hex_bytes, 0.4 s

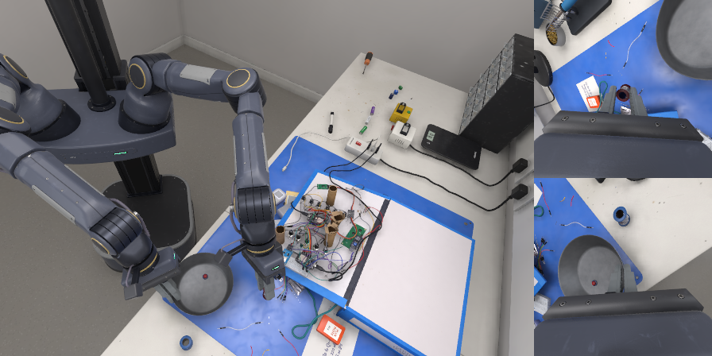R -142 717 199, 40 87 -27, -88 28 -39, 4. L 70 667 206, 19 88 -43, -47 47 75, 23. Camera 749, 9 78 62, 99 -11 0

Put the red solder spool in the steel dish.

8007FF800800800800FFF9A09007657EE9DFADBFFF
